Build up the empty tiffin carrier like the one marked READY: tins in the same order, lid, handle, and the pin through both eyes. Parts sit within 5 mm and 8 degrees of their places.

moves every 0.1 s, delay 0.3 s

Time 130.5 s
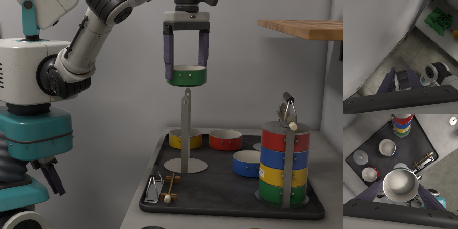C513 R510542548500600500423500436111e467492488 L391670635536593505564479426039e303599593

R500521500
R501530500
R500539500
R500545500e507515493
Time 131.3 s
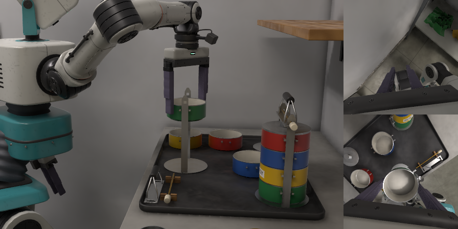C513 R510569547500600500423500436111e472502483 L391670635536593505564479426039e303599593

R499546500
R499537500
R500526500
R500515500
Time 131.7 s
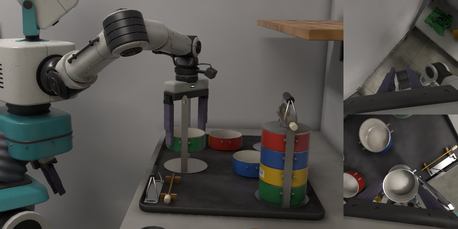C513 R510591547500600500423500436111e476509481 L391670635536593505564479426039e303599593

R500508500
R500503500
hold
hold
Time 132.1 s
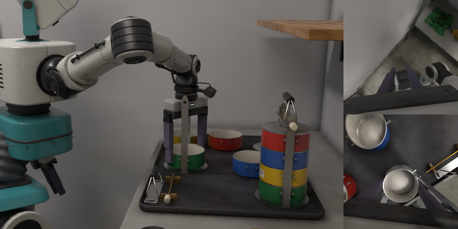C513 R510602547500600500423500436111e479513482 L391670635536593505564479426039e303599593

R500501500500500500513
hold
hold
hold
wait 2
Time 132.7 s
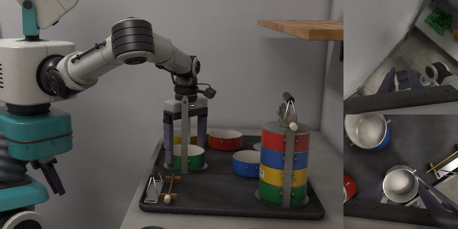C513 R510602547500600500423500436111e480513482 L391670635536593505564479426039e303599593

R500492500
R500479500500501500500
R501466500500502500500
R502456501500503500500
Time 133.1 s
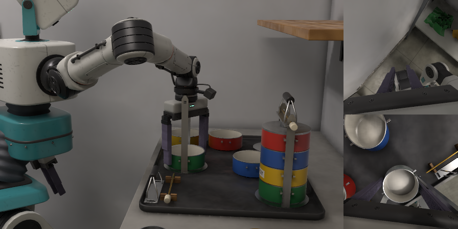C513 R510602547500600500423500436124e480513482 L391670635536593505564479426039e303599593

R503458506500503500500e496487504
R503469513500503500500e503488510
R502482524e512488519
R500492537e518484530
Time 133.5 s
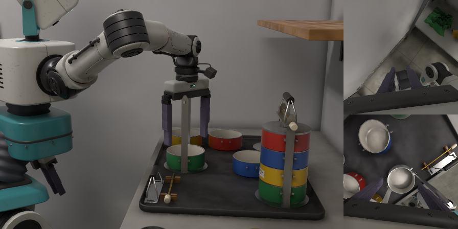C513 R511586548500600500421501439124e476509481 L391670635536593505564479426039e303599593

R499499546e519478541
R499503552500499500500e517476548
R499508553501498500500e515479552
R500515552501498500500e514486552
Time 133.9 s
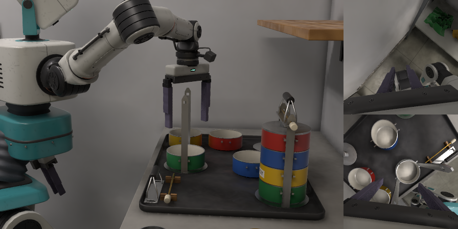C513 R511579561500600500420500440124e481503490 L391670635536593505564479426039e303599593

R500518550501498500500e517498547
R500518547502498500500e521512539
R501518537502498500500e520519527
R502520521e515519515
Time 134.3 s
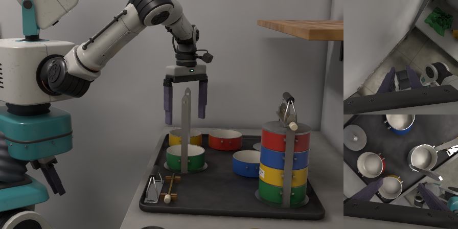C513 R511584584500600498421499438124e488493514 L391670635536593505564479426039e303599593

R502516509e509514505
R501507503e504507500
hold
hold
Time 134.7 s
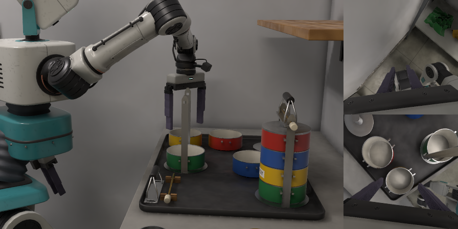C513 R511592597499600499423499436124e496500527 L391670635536593505564479426039e303599593

hold
hold
R500513500
R500525500
R501525500500500499500
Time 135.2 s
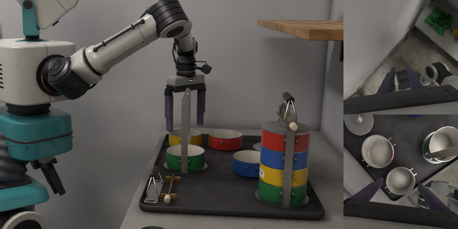C513 R511593597500600500423500436124e497501527 L391670635536593505564479426039e303599593

R500518500
R500510500
hold
hold
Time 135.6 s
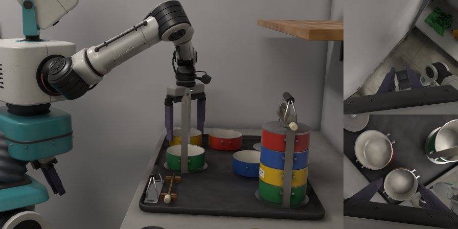C513 R511602598500600500423500436124e499504529 L391670635536593505564479426039e303599593

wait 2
R500500500500500500460
R500500500500500500460
R500500500500500500460
R500500500500500500460
R500500500500500500490
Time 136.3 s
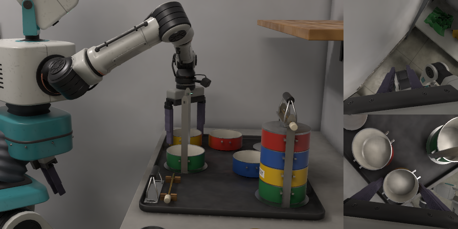C513 R511603597501600500423501436124e499504530 L391670635536593505564479426039e303599593

R500500500500500500490
R500498500500500500490
R500486499
R499472497
R499459492
R500451488
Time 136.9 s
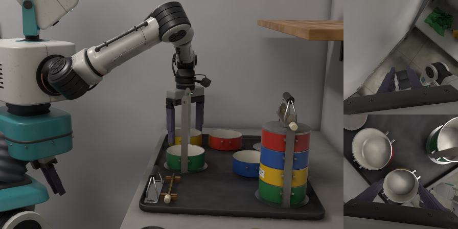C513 R511603597500600500423500436111e499504530 L391670635536593505564479426039e303599593

R500448486e490490479
R500448485e490492481
R502449485
R502449486
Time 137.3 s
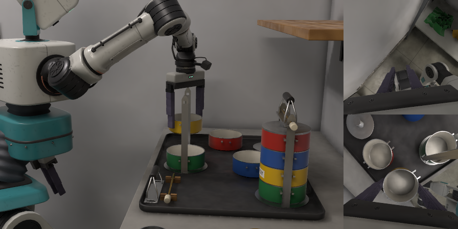C513 R511586594501600501423501437111e495499523 L391670635536593505564479426039e303599593

R501449485
R501450484
R501455480499500500500
R500464474
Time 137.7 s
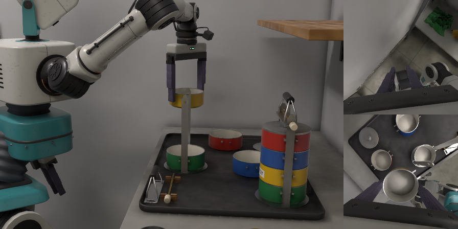C513 R512563588500600501423501436111e490495515 L391670635536593505564479426039e303599593

R499479465
R499492456
R499498450e488514461
R498500449e480510462
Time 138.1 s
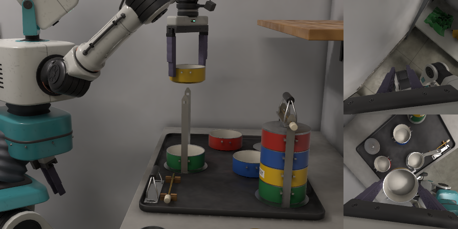C513 R512545580500600500423500436111e485492510 L391670635536593505564479426039e303599593

R497501456e480508469
R498504466e483506477
R500507480e488503486
R500508491e493500494
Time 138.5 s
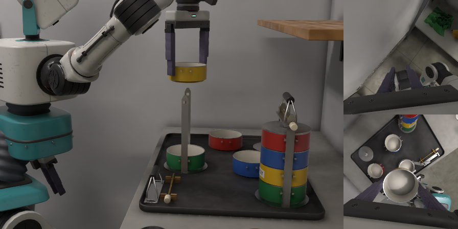C513 R511541557500600501423501436111e480498493 L391670635536593505564479426039e303599593

hold
R500501500
hold
hold
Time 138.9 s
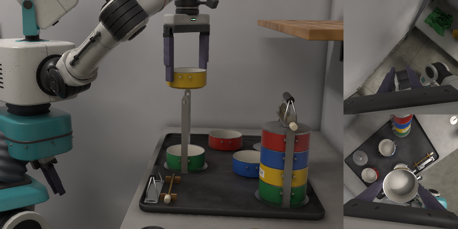C513 R510544547500600500423500436111e474501486 L391670635536593505564479426039e303599593

R500506500e499500499
R500512500e498501497
R500517500e497501496
R500522500e499505495
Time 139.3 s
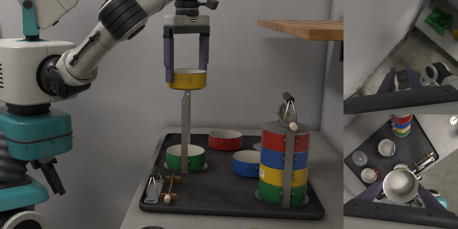C513 R510545547500600500423500437111e474500486 L391670635536593505564479426039e303599593

R500530500e503513493
R500538500
R500545500
R500549500
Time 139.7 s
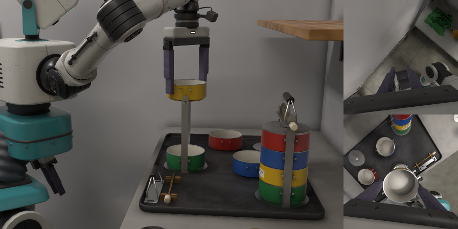C513 R510554547501600500423500437111e473502484 L391670635536593505564479426039e303599593

R500549500
R500547500e504514497
R500538500e502507499
R499528500
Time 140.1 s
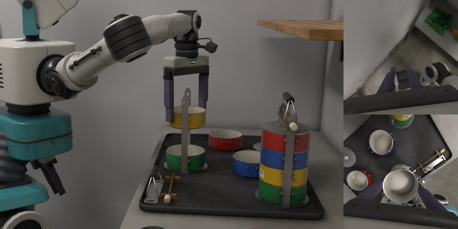C513 R510575547500600500423500436111e477512480 L391670635536593505564479426039e303599593

R500517500
R500509500
hold
hold
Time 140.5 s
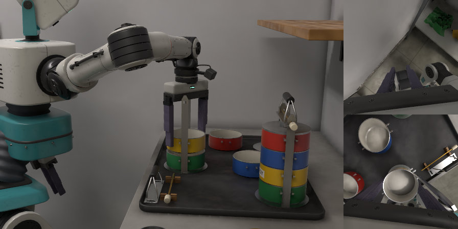C513 R510591547500600500423500437111e478517480 L391670635536593505564479426039e303599593

hold
R500501500500499500513
hold
hold
hold
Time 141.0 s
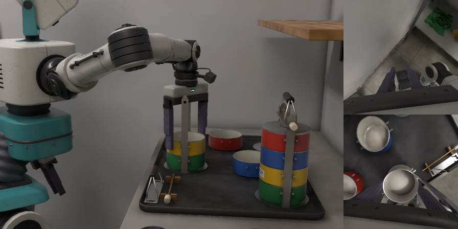C513 R510592547501600500423500436111e478517479 L391670635536593505564479426039e303599593

R500498500
R501486500500501500500
R503474501499503500500
R508472505499505499500
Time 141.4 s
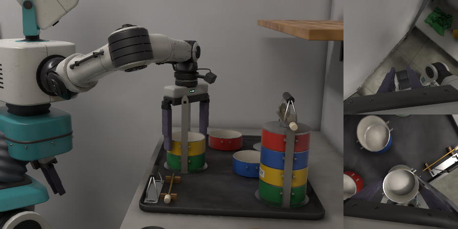C513 R510592547500600500423500436124e479517479 L391670635536593505564479426039e303599593

R517477509498506499500
R529486508497506499500e514487520
R540494504497505498500
R547497494497503497500
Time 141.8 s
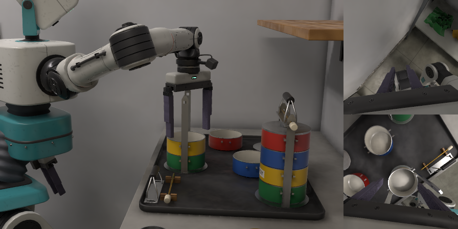C513 R512583548501600499421501439124e480516481 L391670635536593505564479426039e303599593

R551502484496501497500
R551509479496500496500
R548515479496500496500
R545519480496501496500
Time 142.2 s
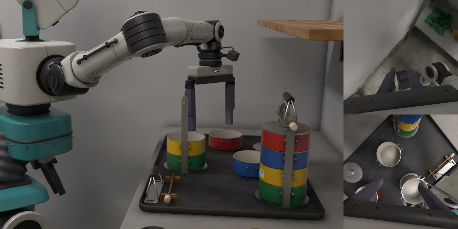C513 R531579548503600493416499445124e485510490 L391670635536593505564479426039e303599593

R540520482496501497500
R527520487
R514520493499500498500
R506513497
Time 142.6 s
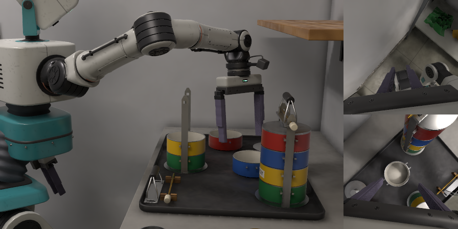C513 R552586539507599487416499446124e490510497 L391670635536593505564479426039e303599593

hold
hold
hold
R500512500
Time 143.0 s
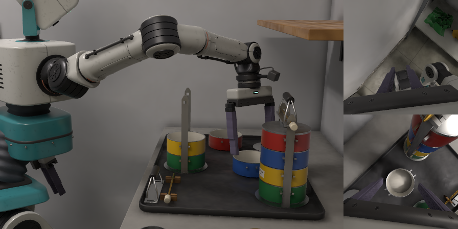C513 R557592536508599485415499447124e494512500 L391670635536593505564479426039e303599593

R500523500500501499500
R500522499
R499515500
R500507501
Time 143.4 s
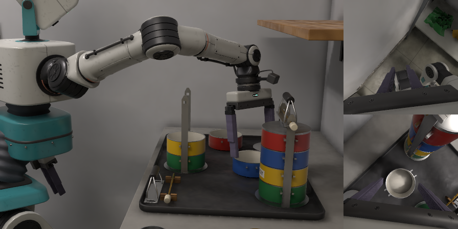C513 R557596536509599485415500447124e494513500 L391670635536593505564479426039e303599593

R500502500
hold
hold
R500500500500500500460
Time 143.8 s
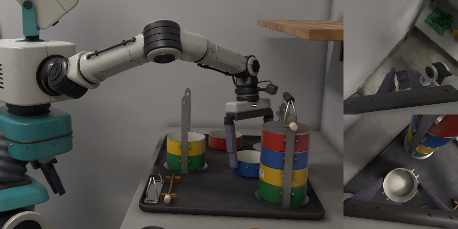C513 R557601536509598485415500447124e495515500 L391670635536593505564479426039e303599593

R500500500500500500460
R500500500500500500460
R500500500500500500460
R500500500500500500490
R500500500500500500490
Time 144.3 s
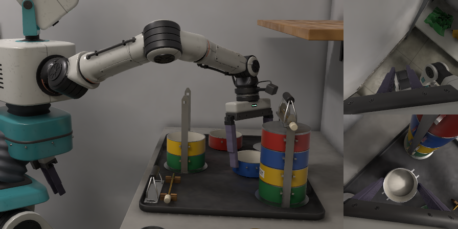C513 R557601536510598485415500447111e495515500 L391670635536593505564479426039e303599593

R499493500500500500490
R496480501
R489467504500499500500
R481459506499498500500
R476456506499498500500
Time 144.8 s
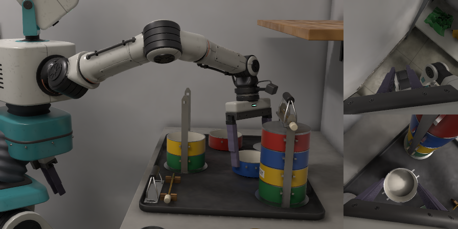C513 R557600536510598485415500447111e494514500 L391670635536593505564479426039e303599593

R474455507500498500500
R473455507500497501500
R472455507500497501500
R473455508500498501500
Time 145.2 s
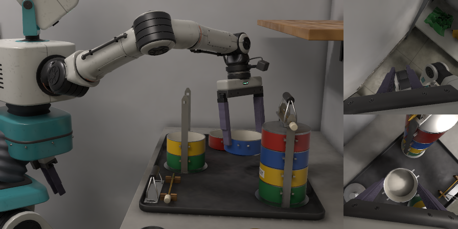C513 R550584539511598485416501445111e489509496 L391670635536593505564479426039e303599593

R473455508499498501500e488484499
R472455508499497500500
R472456507500497500500
R469461506500497501500e477476502
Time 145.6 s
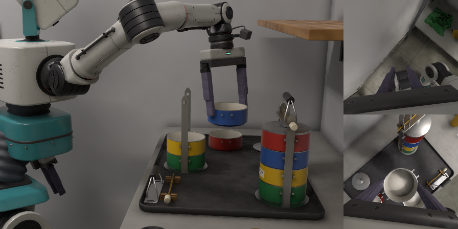C513 R538564542511598486418501442111e483502494 L391670635536593505564479426039e303599593

R464469506500497501500e475477500
R463482504500498500500e480488494
R469496503
R479504502
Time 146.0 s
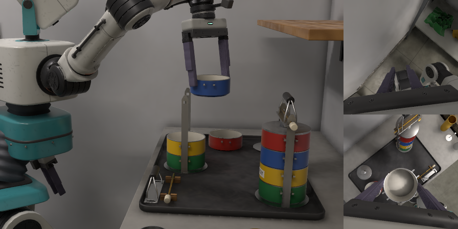C513 R525545545511598486421500438111e475493494 L391670635536593505564479426039e303599593

R490507501
R497506501
hold
R500500500
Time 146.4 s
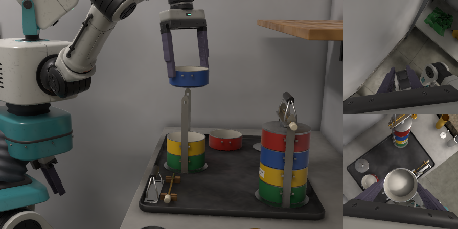C513 R511541547512598486422501437111e469490491 L391670635536593505564479426039e303599593

R500499500500499500500
hold
R500500500
R500503500
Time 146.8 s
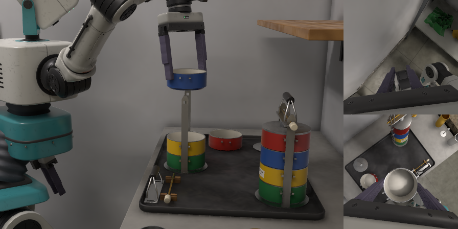C513 R510543547511598486422500437111e469491491 L391670635536593505564479426039e303599593

R500509500
R500515500
R500519500
R500525500
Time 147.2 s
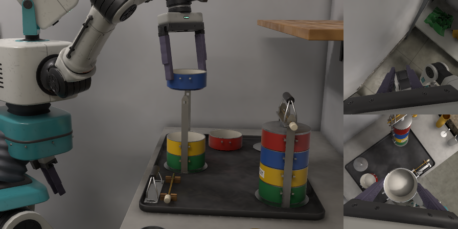C513 R510543547512598486423500436111e469491490 L391670635536593505564479426039e303599593

R500534500
R500542500
R500547500
R500544500
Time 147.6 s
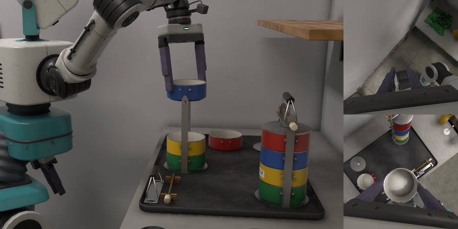C513 R510552547512598486423500436111e471495488 L391670635536593505564479426039e303599593

R500535500
R500524500
R500514500
R500507500
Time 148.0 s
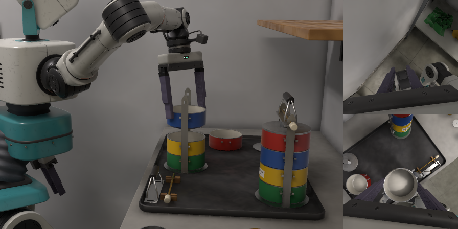C513 R511572547512598486423500436111e476503486 L391670635536593505564479426039e303599593

hold
hold
R500501500500500500513
hold
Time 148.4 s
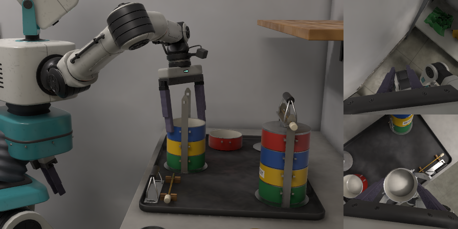C513 R511579547512598486423500436111e478506485 L391670635536593505564479426039e303599593

hold
R500500500
R499493501500501500500
R499481502500503500500
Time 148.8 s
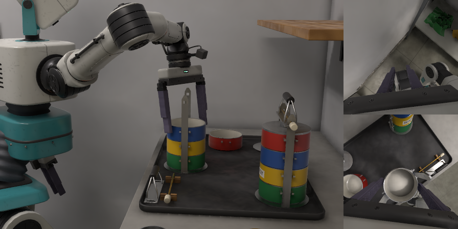C513 R511580547512598487423500436124e478506485 L391670635536593505564479426039e303599593

R500475506501506501500
R503476514502509502500
R507483526503513502500
R511492540503515502500
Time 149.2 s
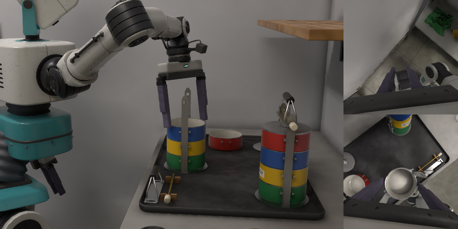C513 R510574548511598487421501439124e477504486 L391670635536593505564479426039e303599593

R515501547503516502500
R519509549504517502500
R524516544505517501500
R531522537505517500500e522510535
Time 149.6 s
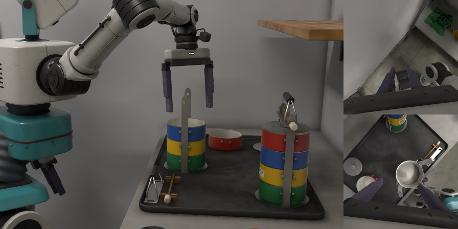C513 R514568561505599488410500456124e480495498 L391670635536593505564479426039e303599593

R536525533505516500500e526520530
R537527530504516500500e524523529
R537526529504516499500
R536524527504515499500
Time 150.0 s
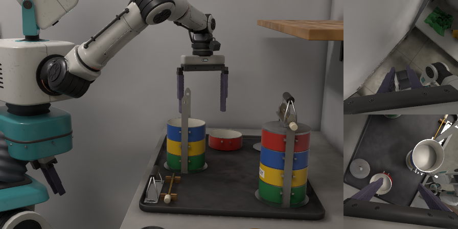C513 R526576580500600493402499481124e489493518 L391670635536593505564479426039e303599593

R529523521504512499500
R518522512502507499500
R509516505501503499500
hold
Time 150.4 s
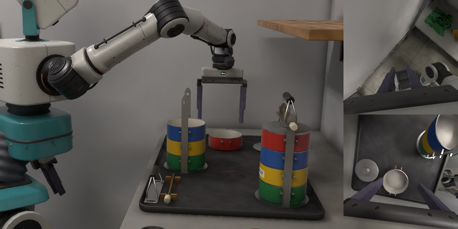C513 R541587592499600498400499504124e498502533 L391670635536593505564479426039e303599593

hold
hold
hold
R501506499500501499500
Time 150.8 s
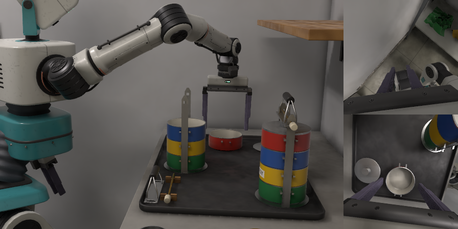C513 R544593595499600500400499509124e500506538 L391670635536593505564479426039e303599593

R501512499
R500518499
R500522499501500500500
R500519499
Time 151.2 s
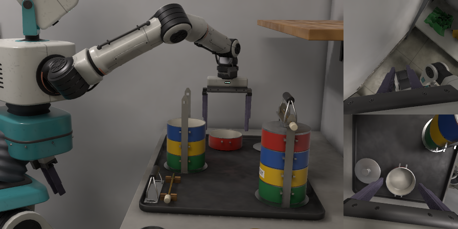C513 R545593594500600500400500509124e500506537 L391670635536593505564479426039e303599593

R500512500
R500505501
R500502500
hold
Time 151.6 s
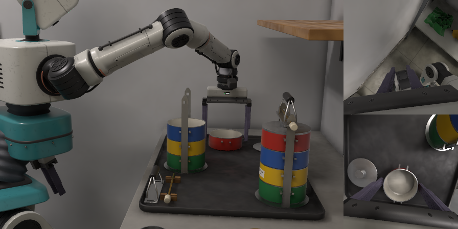C513 R545602594500600500400500509124e502509538 L391670635536593505564479426039e303599593

hold
R500500500500500500460
R500500500500500500460
R500499500500500500460
hold
R500500500500500500490
